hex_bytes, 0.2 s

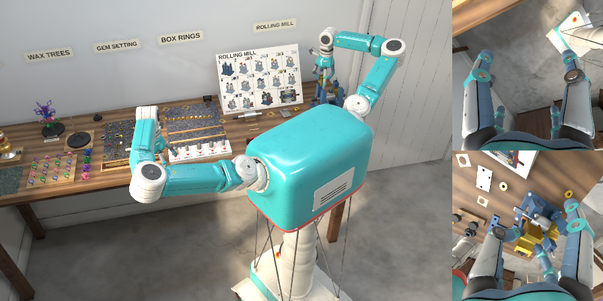R 407 1058 1664, -1 100 1, 100 1 -9, 23, tips 0 -17 122, 76 0 122, 0 19 123, -75 0 122. L -304 1025 1089, -1 100 0, 82 0 58, 126, tips 0 73 123, 73 0 123, 0 -73 123, -73 0 123. Base. Camera 1252, -3 67 74, 100 5 0

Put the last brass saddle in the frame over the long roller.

8057FB8E77ED7FC7E8F04800800800800800800800800800800800800800800800800800800000800800800800800800800800800800800800800800800
